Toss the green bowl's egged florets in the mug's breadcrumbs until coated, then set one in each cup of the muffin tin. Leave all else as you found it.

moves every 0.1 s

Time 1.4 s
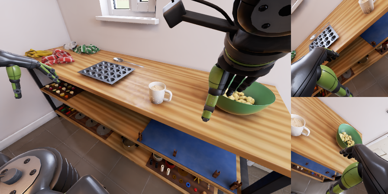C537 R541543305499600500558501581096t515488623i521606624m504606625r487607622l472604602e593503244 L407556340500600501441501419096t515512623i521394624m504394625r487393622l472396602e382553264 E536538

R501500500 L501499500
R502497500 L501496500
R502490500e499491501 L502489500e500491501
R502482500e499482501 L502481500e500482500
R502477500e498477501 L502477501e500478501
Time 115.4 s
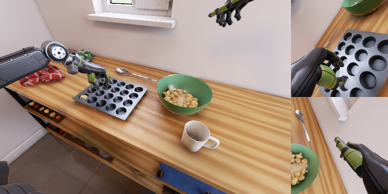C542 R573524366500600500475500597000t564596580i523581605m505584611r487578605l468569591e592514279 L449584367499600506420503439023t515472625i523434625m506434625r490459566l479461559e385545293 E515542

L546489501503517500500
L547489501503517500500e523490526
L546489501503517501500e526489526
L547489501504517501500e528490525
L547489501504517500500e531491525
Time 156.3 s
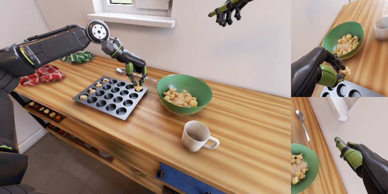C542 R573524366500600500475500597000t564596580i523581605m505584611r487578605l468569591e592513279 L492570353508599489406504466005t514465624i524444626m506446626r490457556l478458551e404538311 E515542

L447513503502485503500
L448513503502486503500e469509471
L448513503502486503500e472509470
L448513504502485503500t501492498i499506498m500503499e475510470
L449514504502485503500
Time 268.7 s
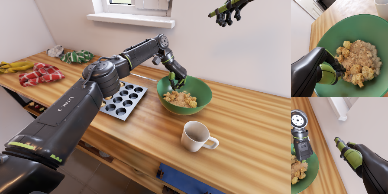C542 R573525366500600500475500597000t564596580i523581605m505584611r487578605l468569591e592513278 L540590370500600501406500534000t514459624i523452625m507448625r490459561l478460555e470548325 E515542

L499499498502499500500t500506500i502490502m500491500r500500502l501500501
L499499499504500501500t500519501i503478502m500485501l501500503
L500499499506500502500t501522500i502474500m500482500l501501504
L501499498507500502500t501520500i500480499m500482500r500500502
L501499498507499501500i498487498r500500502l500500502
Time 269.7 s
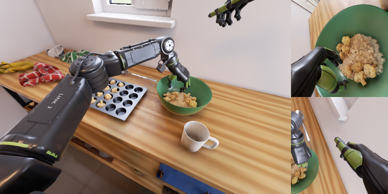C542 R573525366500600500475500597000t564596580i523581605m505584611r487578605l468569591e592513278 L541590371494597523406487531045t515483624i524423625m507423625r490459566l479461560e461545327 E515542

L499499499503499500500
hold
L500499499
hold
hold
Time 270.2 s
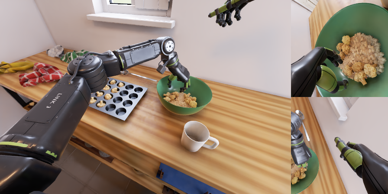C542 R573525366500600500475500597000t564596580i523581605m505584611r487578605l468569591e592513278 L541590371494597525405487530045t515483624i524423625m507423625r490459566l479461560e461545327 E515542

hold
hold
hold
L500508497500501501500
L501517497
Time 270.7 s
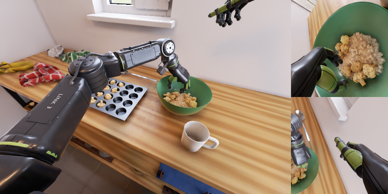C542 R573525366500600500475500597000t564596580i523581605m505584611r487578605l468569591e592513278 L541592371494597525406486530045t515483624i524423625m507423625r490459566l479461560e461546327 E515542

L500520500
L498517502t500494500i500505500m500505500
L498512502
L499506501i500505500m500505500
L499502500t500496500i500505500m500505500
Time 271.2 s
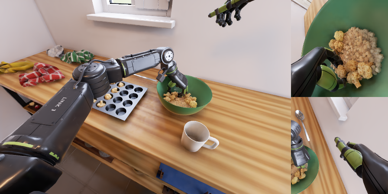C542 R573525366500600500475500597000t564596580i523581605m505584611r487578605l468569591e592513278 L541600371493597525406486531034t515478624i524428625m507428625r490459566l479461560e461551327 E515542

L499501500t500496500i500505500m500505500
Lt500496500i500505500m500505500
L499499499t500498500i500501500m500501500
Lt501492498i499504499m500503499r500500499l500500499
Lt501487497i499506499m499506498r500500497l501500497
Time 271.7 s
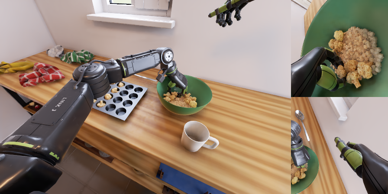C542 R573525366500600500475500597000t564596580i523581605m505584611r487578605l468569591e592513278 L541601372493597525406486531030t515476624i524431625m507432625r490459565l478461559e461551327 E515542

Lt501486497
L499498499r500500497
L499496499i499507498r500500497l501500497
L500493499m500505498
L500486499r500500497
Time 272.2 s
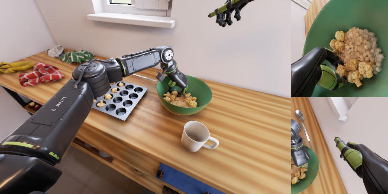C542 R573525366500600500475500597000t564596580i523581605m505584611r487578605l468569591e592513278 L541599372493597525406486530027t515474624i524431626m506434625r490459561l479461555e461550327 E515542

L500480499r500499497l500500498e504489499
L499477499e503485498
L499477499
L499485499r500499498l500499498
hold
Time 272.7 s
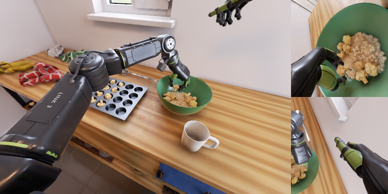C542 R573524366500600500475500597000t564596580i523581605m505584611r487578605l468569591e591513279 L541589372493597525406486531027t515474624i524431625m506434624r490458558l479460552e462544327 E515542

L499499499
Lr499499499l500499499
hold
hold
hold
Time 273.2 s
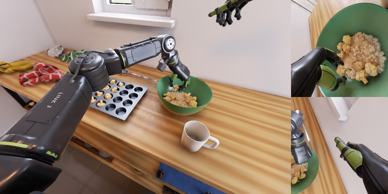C542 R573524366500600500475500597000t564596580i523581605m505584611r487578605l468569591e591513278 L541589372493597525406486531027t515474624i524431625m506434624r490457556l478459551e462544327 E515542

hold
hold
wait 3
L497495498501499500500
L493489497500497499500
L485481496499494498500
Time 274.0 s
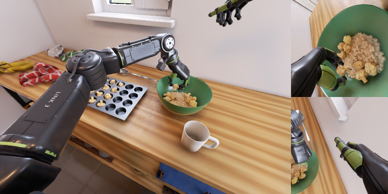C542 R573524366500600500475500597000t564596580i523581605m505584611r487578605l468569591e591513278 L540587371493597525405486528027t515474624i524431625m506434624r490457556l478459551e460543327 E515542

L478475493498491498500
L471469491497488497500
L465467489497486497500
L462473488497485497500e457484493
L460481487496485497500e456487490
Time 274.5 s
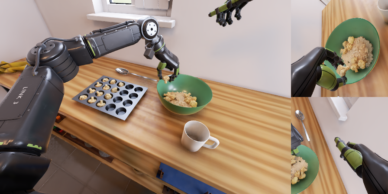C542 R573524366500600500475500597000t564596580i523581605m505584611r487578605l468569591e592513278 L524572366493598519401492506027t515474624i524431625m506434624r490457556l478459551e439534325 E515542

L457490487496485498500
L454497486497485498500
L454503486497485497500
L455508486496486497500
L455513486496486498500
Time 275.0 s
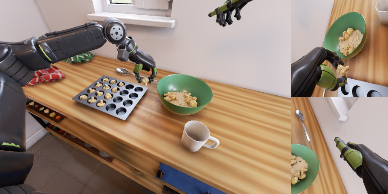C542 R573524366500600500475500597000t564596580i523581605m505584611r487578605l468569591e592513279 L502571360494599512402497481026t515474624i524431625m506434624r490457556l478459551e412535316 E515542

L455516485496485498500e457511474
L456516485496485497500e460510471
L456515486497485497500
L456516486497486498500
L458517486497486498500
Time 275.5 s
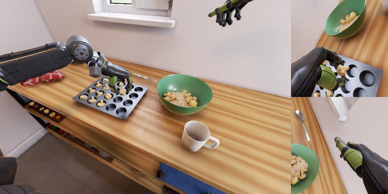C542 R573524366500600500475500597000t564596580i523581605m505584611r487578605l468569591e592513279 L474581352498600504413500451026t515474624i524431625m506434624r490457556l478459551e390542300 E515542

L465517489497488498500
L473516491498491499500
L484513494499495500500
L493508497499498500500
L499504498
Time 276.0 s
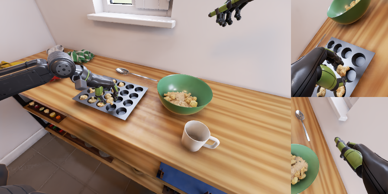C542 R573524366500600500475500597000t564596580i523581605m505584611r487578605l468569591e592513279 L462589348500600500421500439026t515474624i524431625m506434624r490457556l478459551e382548289 E515542

hold
hold
hold
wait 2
L502498500
hold
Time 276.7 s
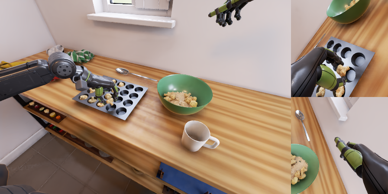C542 R573524366500600500475500597000t564596580i523581605m505584611r487578605l468569591e592513279 L462590348500600500421500439026t515474624i524431625m506434624r490457556l478459551e382548289 E515542

L501498500
hold
hold
L500508499500499500500
L499516498
L499516498
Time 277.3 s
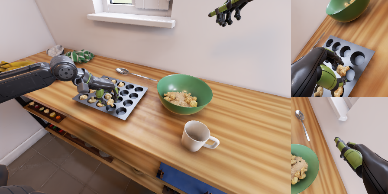C542 R573524366500600500475500597000t564596580i523581605m505584611r487578605l468569591e592513279 L461593348500600500421500439026t515474624i524431625m506434624r490457556l478459551e382549289 E515542

L500512499t501491498i499505499m500503499
L501507499t500497500i500502500m500501500
Lt500501500i500499500m500499500
Lt500503500i500497500m500497500
L500498499t500505500i500495500m500495500
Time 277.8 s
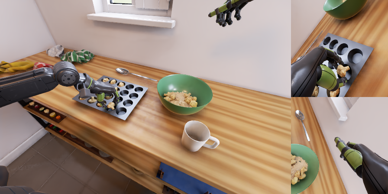C542 R573524366500600500475500597000t564596580i523581605m505584611r487578605l468569591e592513279 L461597349500600500421500438030t515476625i524429626m505433625r490457556l478459551e382550288 E515542

L500496499t500506500i500494500m500492501r500501502l500500503
L501493499t500504500i500496500r500502507l500501503
L502490500i500499500l501502506
L505488500500499499500t500493500i500506500m501505500r500501507l501502506
L514483502498497498500t501493500m501505500l501501505
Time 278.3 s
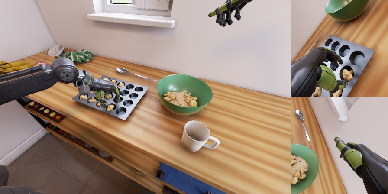C542 R573524366500600500475500597000t564596580i523581605m505584611r487578605l468569591e592513279 L462594349500600500421500438041t514481624i524424626m505425626r490459563l478460556e382549289 E515542

L525478504497496498500i500506500m501505500e514486520
L537476507496494496500t500498500m500502500
L544477509495492495500t500496499i499503499m500503499
L548479509494492495500t500498500i500503500m500503500
L548479509494492494500t500496499i499503499m500502499
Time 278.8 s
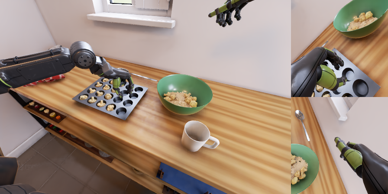C542 R573524366500600500475500597000t564596580i523581605m505584611r487578605l468569591e592513279 L483582353509599491430500429025t515472624i524433625m506433625r490460566l479461559e394541304 E515542

L548479509495492494500t500493498i500504499m500503499r500500498l500500498
L548480509495492494500t500499500i500501500m500501500r501500500l501500500e536485525
L548483509495491494500t500496499i500502500m500502500r500500499l500500499e537484522
L548487509495491494500t500505501i500497501m500498501r500500501l500500501e538488520
L548494509495492494500t500503501i500499501m500500501e539494519
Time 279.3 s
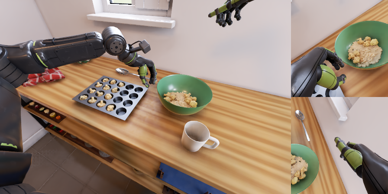C542 R573524366500600500475500597000t564596580i523581605m505584611r487578605l468569591e592513279 L507573357521596484441499420018t515468623i524436625m506435625r490460565l479461559e414534317 E515542

L547502509495492494500e538499517
L547510509495492494500e540503516
L546517508495492494500e541507515
L546521508495492494500e541510513
L544522508495492494500
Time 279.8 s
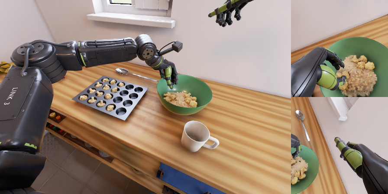C542 R573524366500600500475500597000t564596580i523581605m505584611r487578605l468569591e592513278 L537579363535591476454495411023t515472624i524434626m506435626r490460566l478461559e436536325 E515542

L538523506496493495500
L533522503497494496500
L521516501498496498500
L511510499499498499500
L504504498
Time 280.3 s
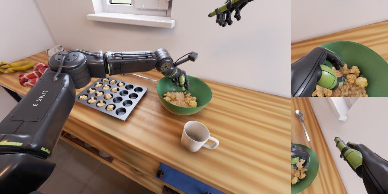C542 R573525366500600500475500597000t564596580i523581605m505584611r487578605l468569591e592513278 L552589364543587474462491408023t515472624i524434626m506435626r490460566l478461559e449542327 E515542

hold
hold
hold
hold
hold
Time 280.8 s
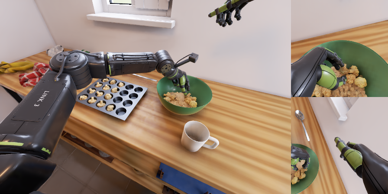C542 R573524366500600500475500597000t564596580i523581605m505584611r487578605l468569591e592513278 L552590364543587474462491408023t515472624i524434626m506435626r490460566l478461559e450542327 E515542

hold
L498499500
hold
hold
hold
hold
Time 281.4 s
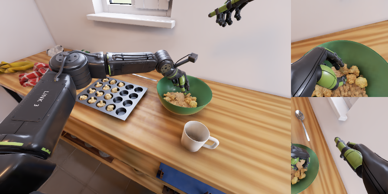C542 R573525366500600500475500597000t564596580i523581605m505584611r487578605l468569591e592513278 L552590365543587474462492408023t515472624i524434626m506435626r490460566l478461559e449542327 E515542

hold
L510504495
L519511491
L518515490e517505500
L510514493t500495500i500507500m500506500e510505500
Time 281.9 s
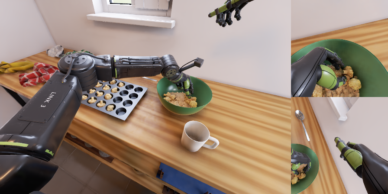C542 R573525366500600500475500597000t564596580i523581605m505584611r487578605l468569591e592513278 L558594362543587474462491408023t515472624i524434626m506435626r490460566l478461559e455544327 E515542

L505510496e506505500
L502508497t500499500i500507499m500506500e504505500
L500507498t499502500i500508500m500501500e502504500
L500507498i500507499e502503500
Li500506500
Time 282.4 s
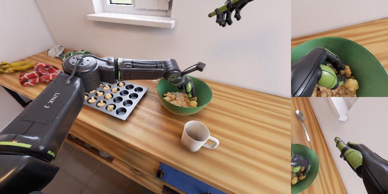C542 R573524366500600500475500597000t564596580i523581605m505584611r487578605l468569591e592513279 L560596362544587475462492408014t516472625i524444626m507440626r490460566l478461559e457545328 E515542

L499504498t499495499i500501499m500503499
L499504498t499491498i499502499m499505498r500500499l501500499
L499504498500501500500t499490497r500500497l501500497
Lt499491498i499503499
L499503498r500500497
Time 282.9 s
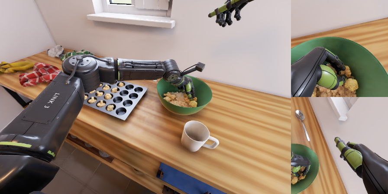C542 R573524366500600500475500597000t564596580i523581605m505584611r487578605l468569591e592513279 L560597361544586475462493408012t516471624i524446625m506441625r490460563l479461557e456545328 E515542

L499501498r500500497l500499498
L499497498
L499490498r500499498
L499481499m500506498l500499499
L499476499t500495499i500501499m500503499r500499499
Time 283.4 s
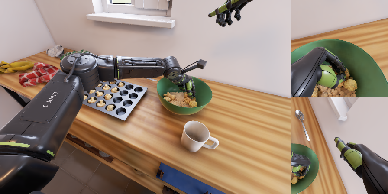C542 R573525366500600500475500597000t564596580i523581605m505584611r487578605l468569591e591513278 L560593361543586474462492408002t516464623i523449624m506445624r490459560l479460555e456543327 E515542

L499476499t500496499i500502499m500502499r500499498l500500499
L499485499t499500502i501500501m500501502r500501506l500502505
Lt499500502
Lm501502501
Lt500496500m500503500
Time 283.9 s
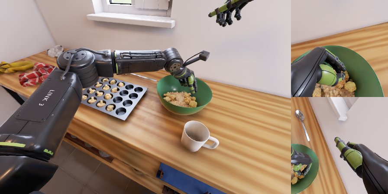C542 R573524366500600500475500597000t564596580i523581605m505584611r487578605l468569591e591513278 L560587361543586474462492408000t515462625i524449625m506447625r490460566l478461559e455541327 E515542

Lt500497500m500501500
Lt501494498i499502499m500502499r500500499
Lt501491497i498505499m500504498r500500497l501499498
Lt501489496i498506498m500505497l501499497
Lt500497499i499502499m500501499r500500497
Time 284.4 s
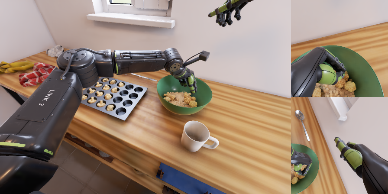C542 R573524366500600500475500597000t564596580i523581605m505584611r487578605l468569591e592513278 L560587361543586474462492408000t515458624i523450625m506450624r490460564l479461558e455541327 E515542

Lm500501500r500500497l501500498
Lr500500497l500500498
Lr500499498l500499498
hold
hold
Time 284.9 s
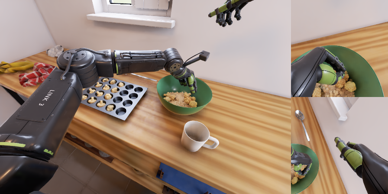C542 R573524366500600500475500597000t564596580i523581605m505584611r487578605l468569591e592513278 L560587361543586474462492408000t515459624i523450625m507449625r490459560l479460555e455541327 E515542

hold
hold
hold
hold
hold
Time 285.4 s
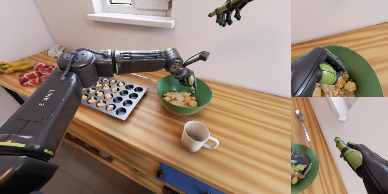C542 R573524366500600500475500597000t564596580i523581605m505584611r487578605l468569591e592513278 L560587361543586474462492408000t515459624i523450625m507449625r490459560l479459554e455541327 E515542

hold
hold
hold
hold
hold
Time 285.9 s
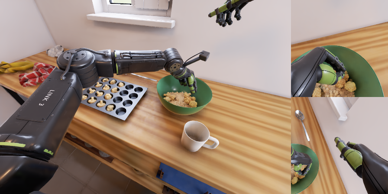C542 R573524366500600500475500597000t564596580i523581605m505584611r487578605l468569591e592513278 L560587361543586474462492408000t515459624i523450625m507449625r490459560l479459554e455541327 E515542

L498499500501501502500t501499500i501500500m500499500l500500501
L496499500502504505500t500509501i501490502m500490501r500500502l500500502
L492499501504507508500t500521501i501483501m500477502r500499503
L490499501505509510500t500524500i501475500m500476500r500500504
L488499502505511512500i499482499m500482499r500500502l500500502e506493498
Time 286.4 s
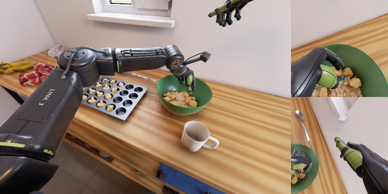C542 R573524366500600500475500597000t564596580i523581605m505584611r487578605l468569591e591513278 L556587362531592476454492412028t515475625i524434626m507430627r490458563l478459556e457539327 E515542

L488500502506511513500t500509499i499488499r500500502
L488500501506511513500r500501502
L488500501506511512500l500501501
L488500501506511512500
L487501501506512513500
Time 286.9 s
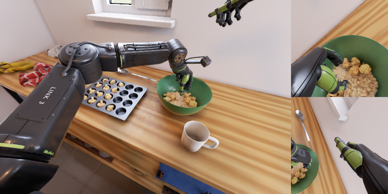C542 R573525366500600500475500597000t564596580i523581605m505584611r487578605l468569591e592513278 L549588363503598483438488422047t515484624i523423625m507422625r490460566l478460558e460536326 E515542

L487500501506512513500l501500501
L488500501506511513500l501500501
L488501501506511513500
L488501501506511512500
L488501500506511512500e505493497
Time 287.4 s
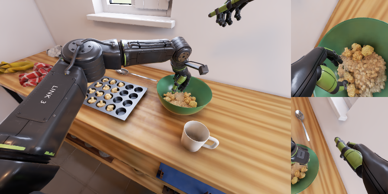C542 R573525366500600500475500597000t564596580i523581605m505584611r487578605l468569591e592513278 L542589364479598495427480434047t515484624i523423625m507422625r490460566l479460559e463534325 E515542

L487501500506511513500
L488501500506511513500
L489502500505510511500
L491501500504508508500
L493500500503505505500
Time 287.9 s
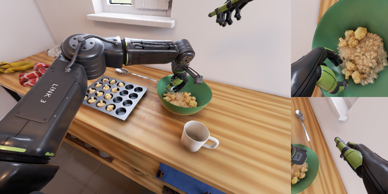C542 R573524366500600500475500597000t564596580i523581605m505584611r487578605l468569591e591513278 L535590366457589512421469448047t515484624i523423625m507422625r490460566l479460559e464531324 E515542

L496499499501502503500
hold
hold
hold
hold
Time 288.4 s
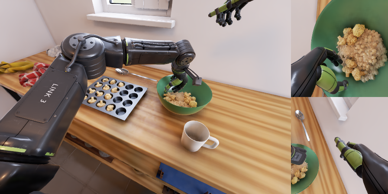C542 R573524366500600500475500597000t564596580i523581605m505584611r487578605l468569591e591513278 L534590366455588514420467449047t515484624i523423625m507422625r490460566l479460559e464531323 E515542

hold
L500507498501501499500
L500515498
L496517499
L493516501t500495500i500505500m500505500
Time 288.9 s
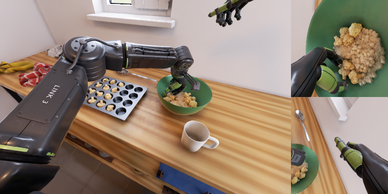C542 R573524366500600500475500597000t564596580i523581605m505584611r487578605l468569591e591513279 L534594366456588515420468449047t515484624i523422625m507422625r490460566l479460559e464533324 E515542

L493512501
L495506500
L498502499t500497500i500505500m500505500
L499501499t500497500m500505500
Lt500497500i500504500
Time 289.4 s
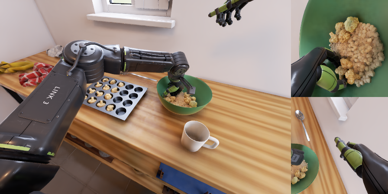C542 R573524366500600500475500597000t564596580i523581605m505584611r487578605l468569591e591513278 L532599366456588515420469449034t515478624i523430625m507429625r490460566l479460559e462535325 E515542

L499498500t500497500i500504500m500505500
L499498500t500497500i500504500m500505500
L499499499t500497500i500504500m500505500
Lt500501500i500505500m499500500
L499498499i500505500m500499500
